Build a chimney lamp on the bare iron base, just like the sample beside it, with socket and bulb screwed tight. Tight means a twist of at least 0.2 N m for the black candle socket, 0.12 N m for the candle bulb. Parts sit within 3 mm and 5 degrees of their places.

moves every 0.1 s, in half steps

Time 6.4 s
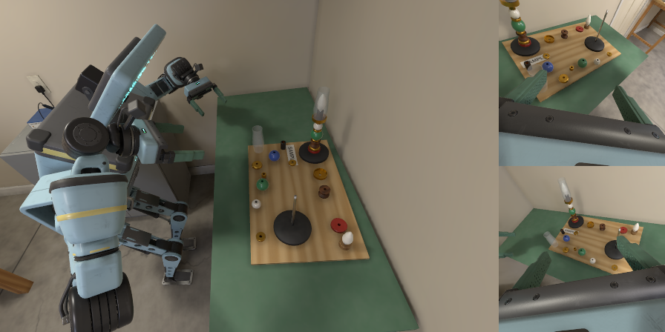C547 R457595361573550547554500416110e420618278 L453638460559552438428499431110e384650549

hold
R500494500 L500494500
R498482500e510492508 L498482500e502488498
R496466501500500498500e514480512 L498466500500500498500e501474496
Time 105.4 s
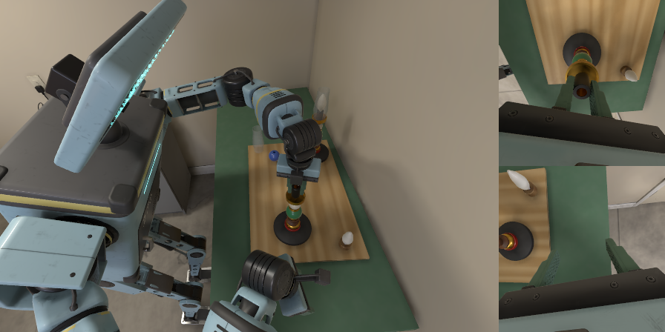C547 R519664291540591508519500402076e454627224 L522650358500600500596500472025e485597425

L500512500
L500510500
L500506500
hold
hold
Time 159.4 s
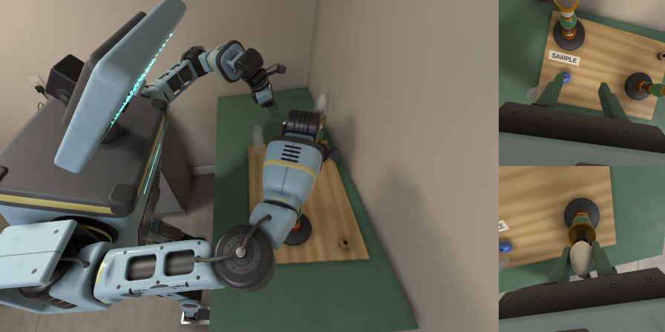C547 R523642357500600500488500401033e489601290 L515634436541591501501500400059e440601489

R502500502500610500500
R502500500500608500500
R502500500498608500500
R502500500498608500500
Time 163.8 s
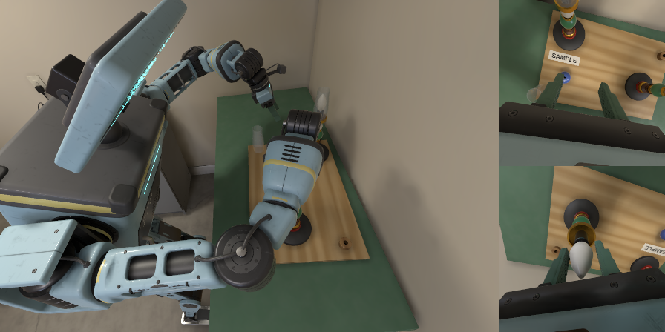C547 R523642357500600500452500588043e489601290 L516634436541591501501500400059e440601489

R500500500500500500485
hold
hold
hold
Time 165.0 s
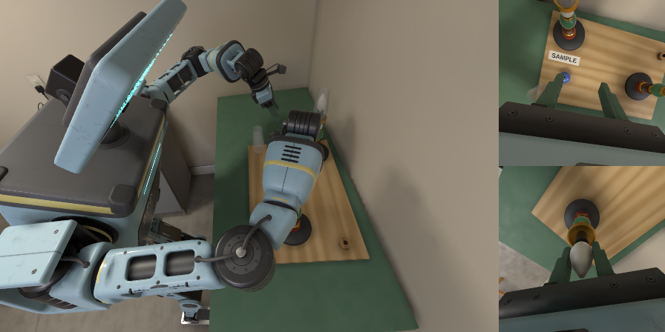C547 R523642357500600500561500579033e489601290 L516634436541591501501500400059e440601489

R500500502498608500500
R500500502498608500500
R500500502500608500500
R500500502500608500500
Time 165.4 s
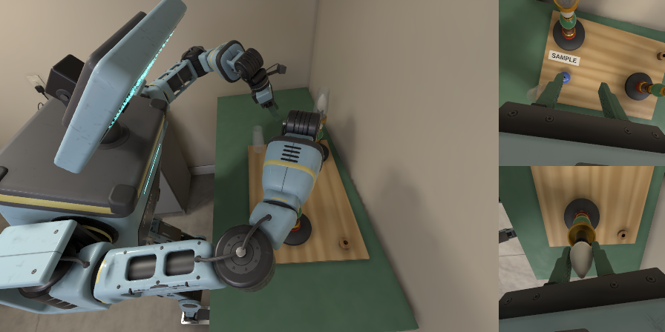C547 R523642357500600500598500519033e489601290 L515634436541591501501500400059e440601489

R500500502500608500500
R500500502500608500500
R500500502500608500500
R500500502500608500500
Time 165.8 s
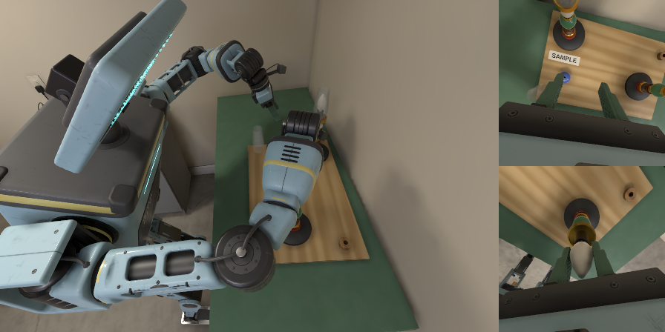C547 R523642357500600500581500442033e489601290 L515634436541591501501500400059e440601489

R500500502500608500500
R500500502500608500500
R500500502500608500500
R500500502500608500500
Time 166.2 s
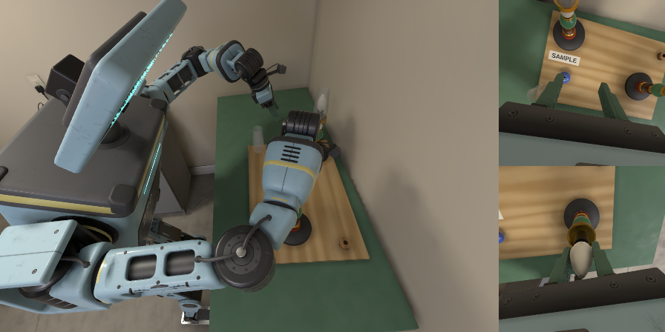C547 R523642357500600500502500400033e489601290 L516634436541591501501500400059e440601489

R500500502500608500500
R500500502500608500500
R500500502500608500500
R500500502500608500500
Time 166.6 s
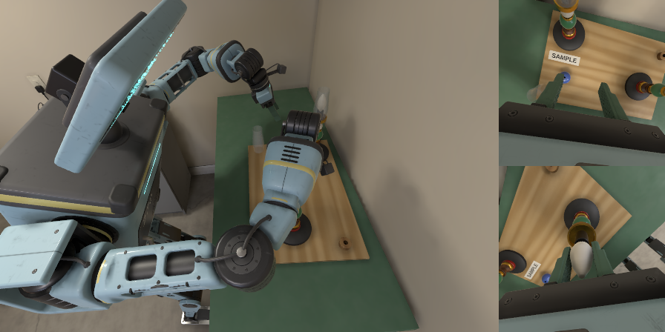C547 R523642357500600500428500430032e489601290 L516634436541591501501500400059e440601489

R500500502500608500500
R500500502500608500500
R500500500500602500500
R500500500500564500500
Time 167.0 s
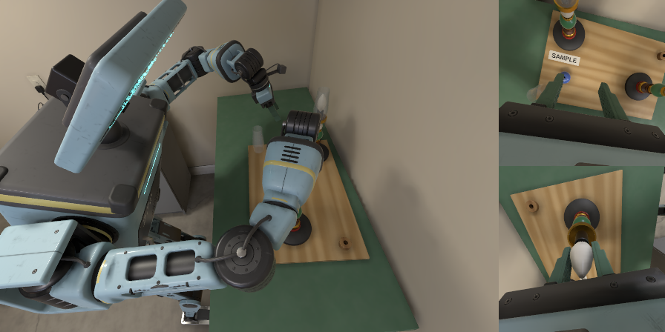C547 R523642357500600500400500494032e489601290 L516634436541591501501500400059e440601489

hold
hold
hold
R500500502500500500511
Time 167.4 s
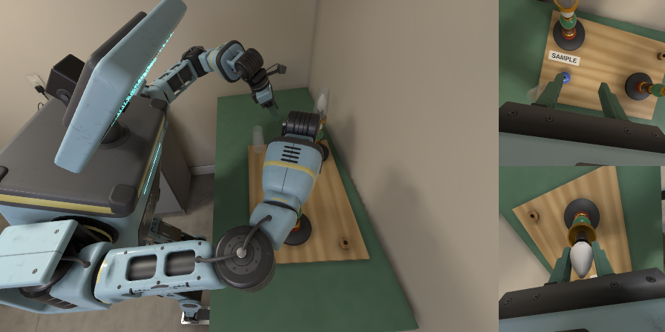C547 R523642357500600500401500512032e489601290 L516634436541591501501500400059e440601489

hold
R500500500
hold
R500500498500476500500
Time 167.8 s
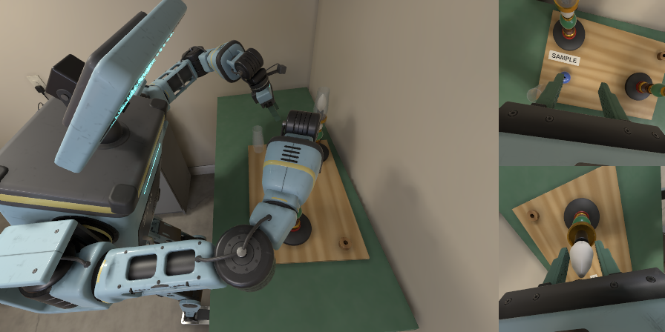C547 R523642357500600500401500513043e489601290 L516634436541591501501500400059e440601489

R500500500500432500500
R500500500500402500500
R500500500500392500500
R500500500500392500500
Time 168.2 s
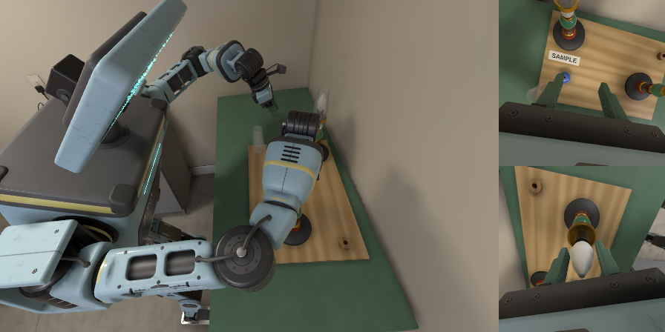C547 R523642357500600500409500459043e489601290 L516634436541591501501500400059e440601489

R500500500500392500500
R500500500500392500500
R500500500500392500500
R500500500500392500500
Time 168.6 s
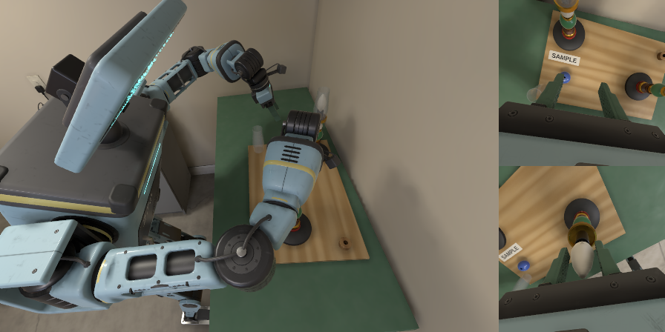C547 R523642357500600500467500405043e489601290 L516634436541591501501500400059e440601489

R500500500500392500500
R500500500500392500500
R500500500500392500500
R500500500500392500500
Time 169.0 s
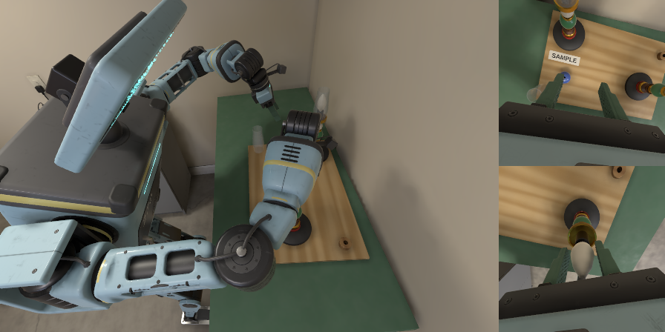C547 R523642357500600500556500417043e489601290 L516634436541591501501500400059e440601489

R500500500500392502500
R500500500502392502500
R500500500502392500500
R500500500500392500500
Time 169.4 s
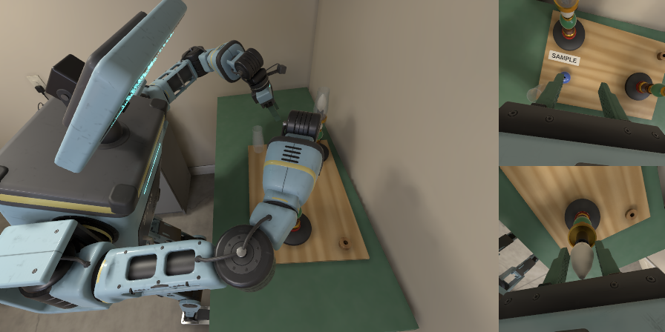C547 R523642357500600500599500484043e489601290 L516634436541591501501500400059e440601489

R500500500500392500500
R500500500500392500500
R500500500500392500500
R500500500500392500500
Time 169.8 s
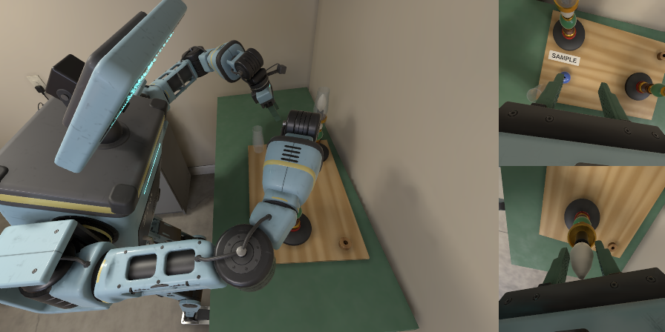C547 R523642357500600500579500561043e489601290 L516634436541591501501500400059e440601489

R500500500502392500500
R500500500502392500500
R500500500500392500500
R500500500500392500500
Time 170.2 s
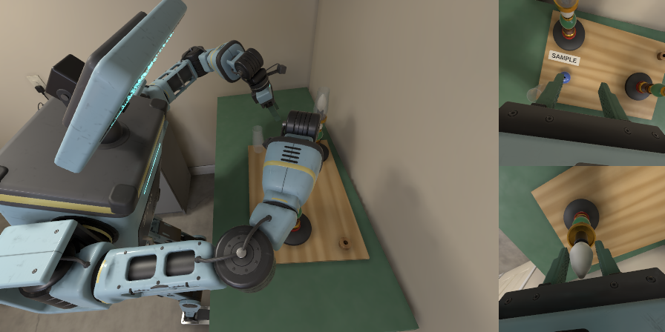C547 R523642357500600500509500600043e489601289 L516634436541591501501500400059e440601489

R500500500500392500500
R500500500500416500500
R500500500500460500500
hold
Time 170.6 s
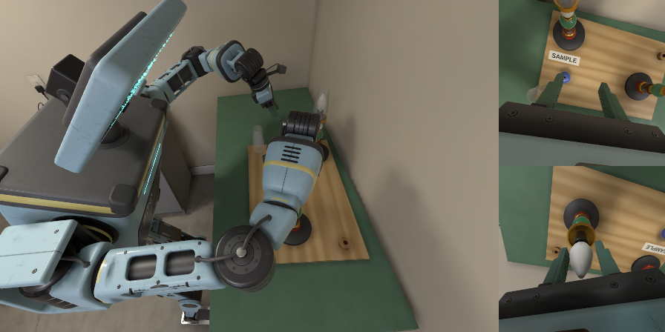C547 R523642357500600500453500588043e489601290 L516634436541591501501500400059e440601489

hold
R500500500500500500485
hold
hold
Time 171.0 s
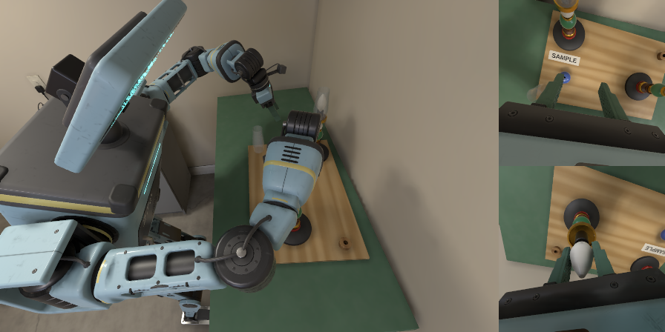C547 R523642357500600500452500588033e489601289 L516634436541591501501500400059e440601489

hold
R500500500498524500500
R500500500500566500494
R500500500500596500500
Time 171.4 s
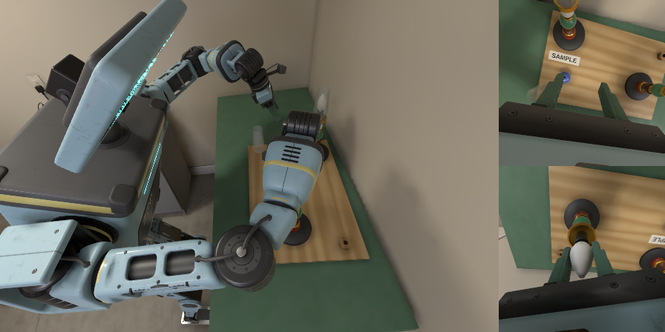C547 R523642357500600500473500596033e489601289 L516634436541591501501500400059e440601489

R500500502500604500500
R500500502500606500500
R500500502500606500500
R500500502500606500500
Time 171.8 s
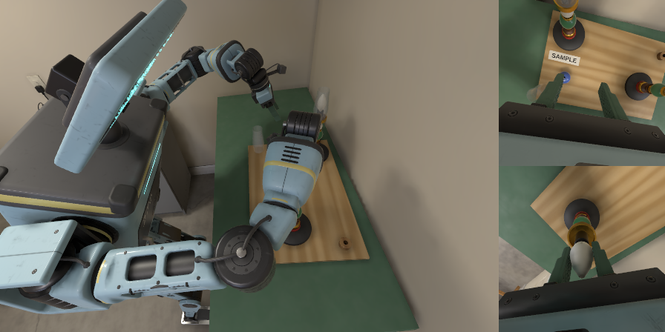C547 R523642357500600500550500587033e489601290 L516634436541591501501500400059e440601489

R500500502500606500500
R500500502500606500500
R500500502498606500500
R500500502498606500500
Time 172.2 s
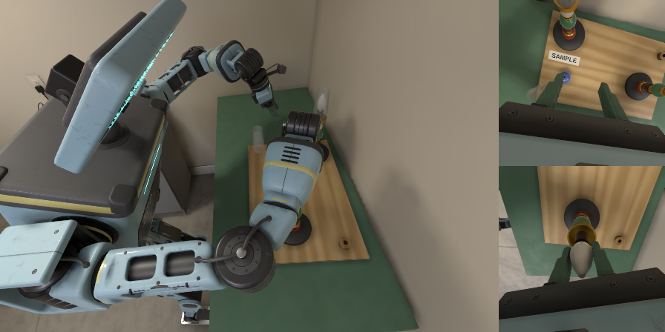C547 R523642357500600500597500523033e489601290 L516634436541591501501500400059e440601489

R500500502500606500500
R500500502500606500500
R500500502500604500500
R500500502500604500500
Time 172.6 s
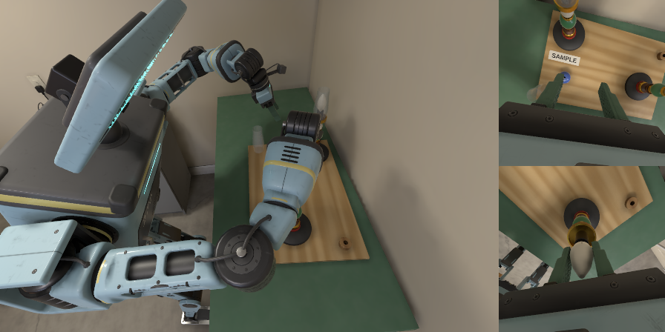C547 R523643357500600500585500447033e489601290 L516634436541591501501500400059e440601489

R500500502500606500500
R500500502500606500500
R500500502500606500500
R502500502500606500500
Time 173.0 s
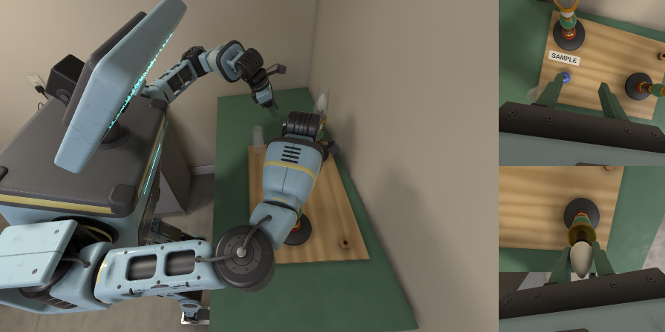C547 R523643357500600500520500402033e489601290 L516634436541591501501500400059e440601489

R502500502500606500500
R502500502500606500500
R502500502500606500500
R502500502500606500500
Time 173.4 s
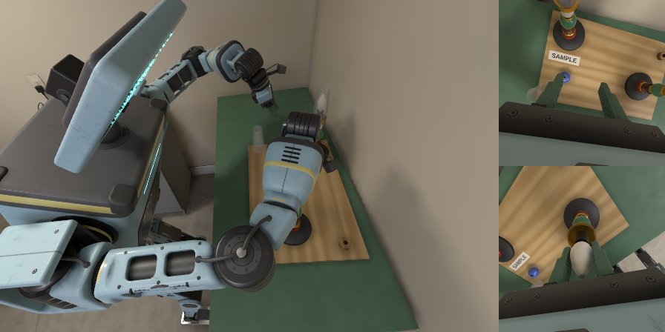C547 R523643357500600500444500417033e489601290 L515634436541591501501500400059e440601489

R500500500500606500500
R500500500500584500500
R502500500498542500500
hold
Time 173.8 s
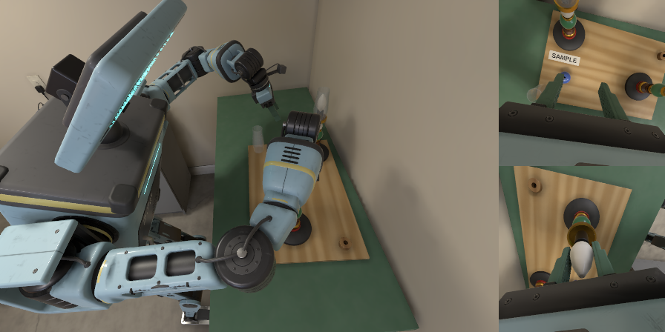C547 R523643357500600500408500460033e489601290 L516634436541591501501500400059e440601489

R500500500500504500500
hold
hold
R502500500500502500523
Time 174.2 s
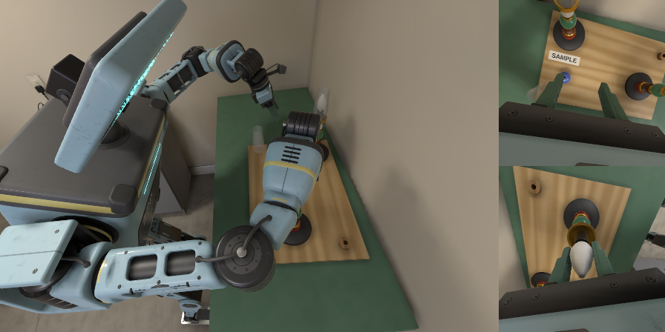C547 R523643357500600500408500461033e489601290 L516634436541591501501500400059e440601489

hold
hold
R500500500500500500500
hold
hold
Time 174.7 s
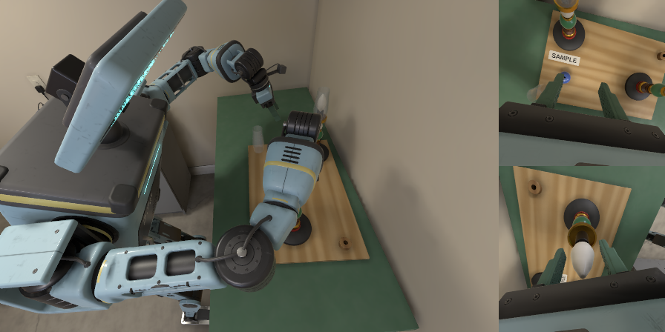C547 R523643357500600500408500461056e489601290 L516634436541591501501500400059e440601489

R500488500 L495508507500500502503
R500466500 L487520519500498502500
R498442502e495450505 L475536533498496502503
R498418502e489430506 L468550548499494504500
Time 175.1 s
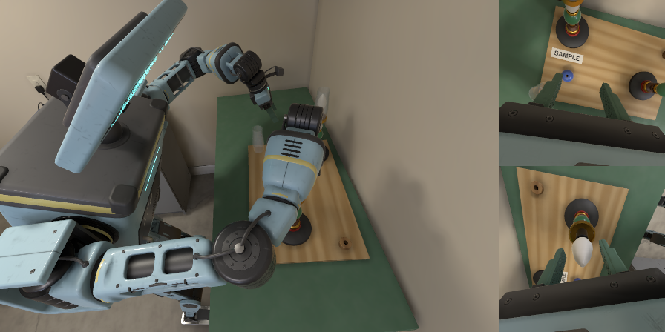C547 R523638357500600500408500461056e488596290 L514637438540592501502500400063e436603491

R498408500e485426509 L461556556499492506500
R498416498500498500500e483430509 L460560558501492506500
R498436490500494498500e488448502 L460564558501492506504
R494460481499488496500e489460484 L460562558499492504500
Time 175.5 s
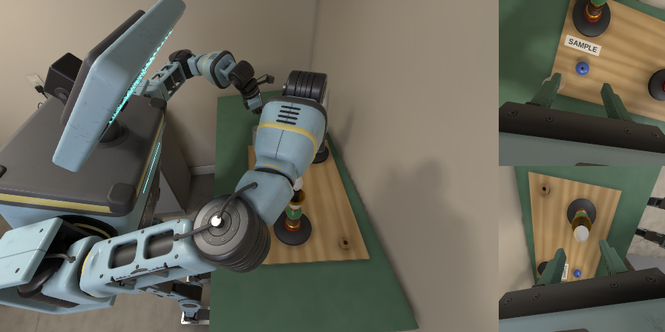C547 R523619357500600500408500460056e485581292 L505650450536593503508500400067e422606496

R488492468497480494500e492480459 L459560556499492504500
R482516457496470491500e497498440 L463554553501494504500
R476540445496462491500e498514421 L469550544501494506503
R474548438496456489500e496522411 L479534532
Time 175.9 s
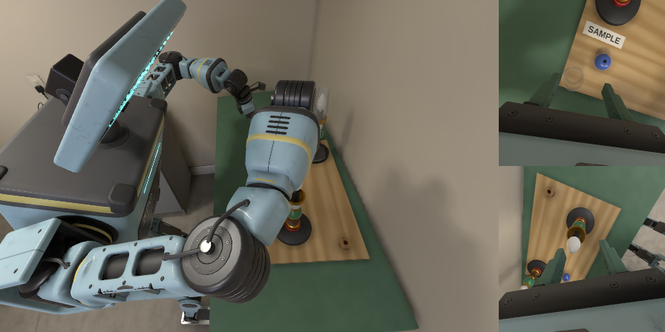C547 R519620347507600499420505441056e484580279 L496664464532595505514500401070e411607498

R472550434496454489503 L487520519500498502500
R472550434496454489500
R472548434497452486500
R470552434496452489500 L500500500
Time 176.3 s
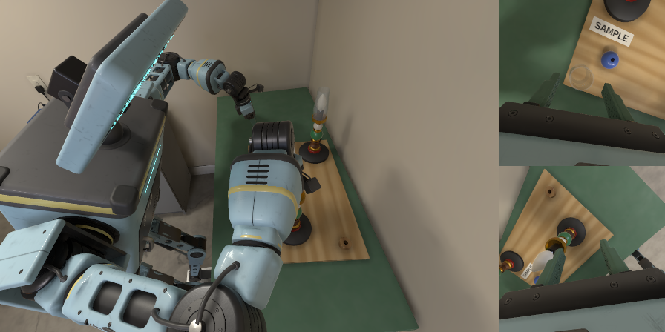C547 R513631333518598500447510416059e481587259 L494667466531595505515500401070e409608498

R470552434496452489500
R470550436496454487500
R470550436496454487500
R472550436496452487500e445530419
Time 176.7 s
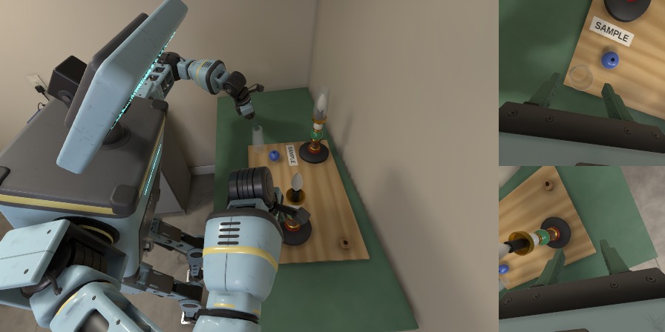C547 R507642319527596505481511402059e473594241 L494667466531595505515500401070e408608498

R473554442496454487500e442530425
R477560453494454487500e448532440
R484566466492456487500
R492558481494462487500
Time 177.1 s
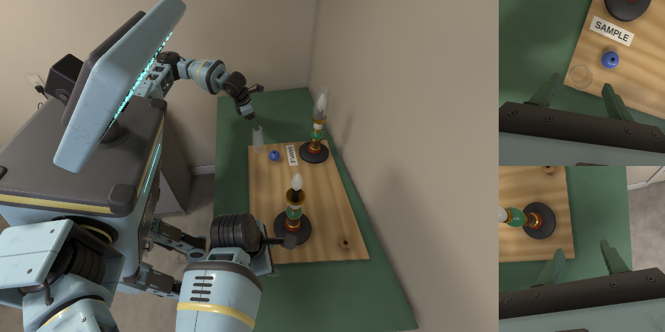C547 R502656308534593511517506402059e462602228 L494667466531595505515500401070e409607498

R496550491494472489500
R499538496495480493500
R500522498497488496500
R500508500
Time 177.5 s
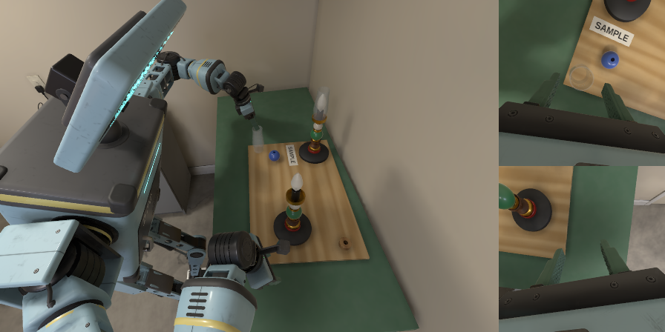C547 R501664306538591514534500406059e459606225 L494667466531595505515500401070e409607498

R500502500
R500500500500500500500
hold
L502512500
L508530501
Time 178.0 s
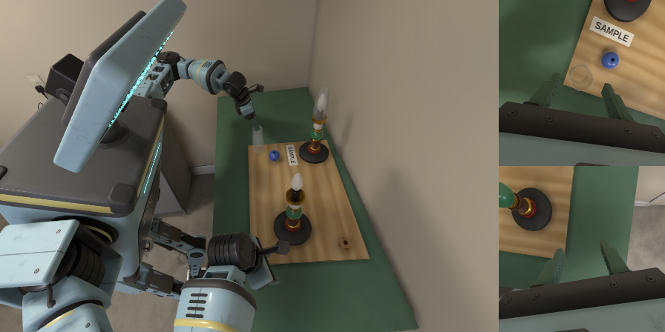C547 R501664306538591514534500406059e459606225 L494668466531595505515500401070e409607498

L510546500
L508552499
L504546499
L500534500
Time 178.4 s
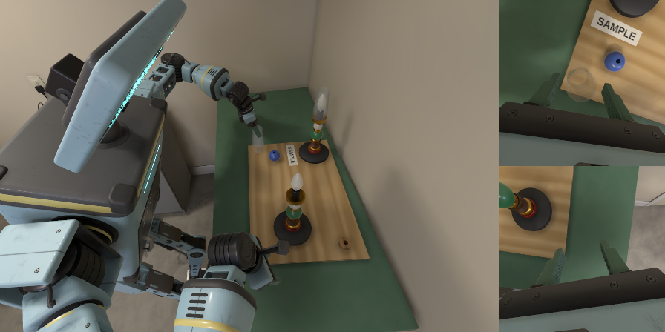C547 R501664306538591514534500406059e459607225 L496678466531595505515500401070e412609498

R500500500 L500520500
hold
hold
L500500500500500500472
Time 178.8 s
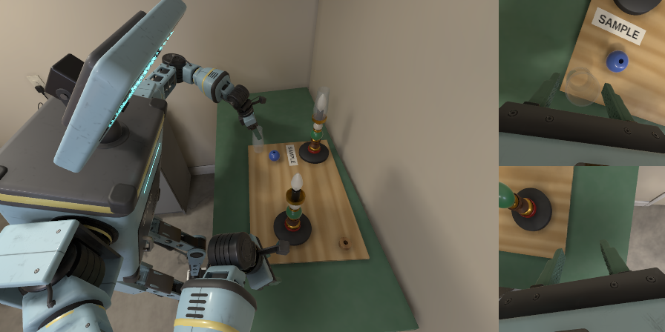C547 R501664306538591514534500406059e459606225 L496681466531595505515500401070e413609498

hold
hold
hold
hold
hold
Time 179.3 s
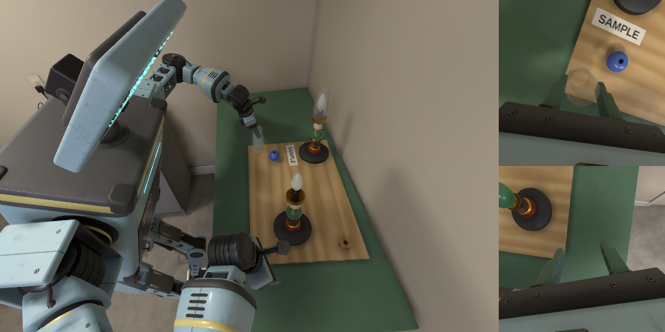C547 R501664306538591514534500406059e459607225 L496681466531595505515500401047e413609498

L500476498500500500495
L501450492
L506426477500504498500
L508418456500508500500
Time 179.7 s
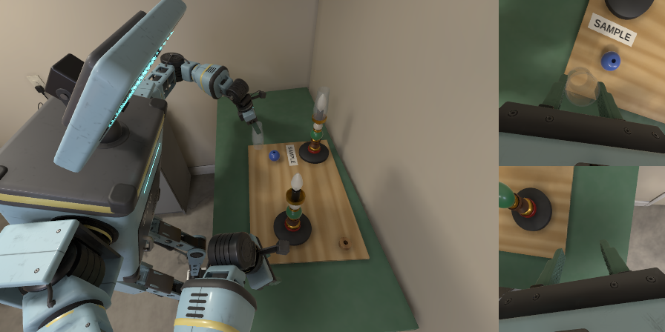C547 R501664306538591514534500406059e459607225 L496673465531595505514500401047e412608498

L511422435500510500500
L514432420498512500500
L515440414498514500500e561488487
L515442412500514500500e570482481
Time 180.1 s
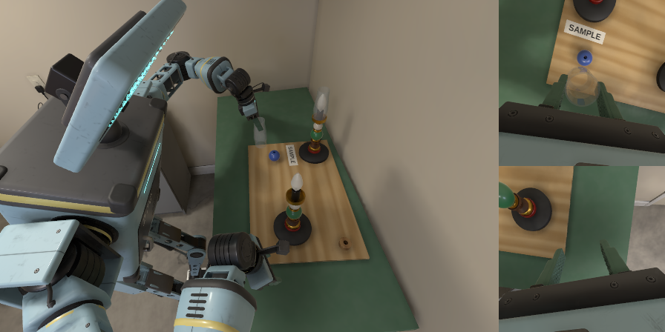C547 R501664306538591514534500406059e459606225 L499656447532595501505500400047e422607496

L516440412500514500500
L515442412500514500500
L515440412500514500500
L515442412500516500500
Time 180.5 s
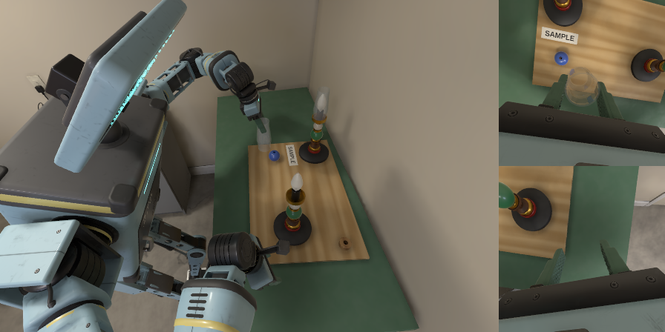C547 R501664306538591514534500406059e459607225 L503642428532595498494500400047e439603490

L515442412500516500500
L515442414498514500500e570466449
L515442412498514500500e567462443
L515442412500514500500e564464440
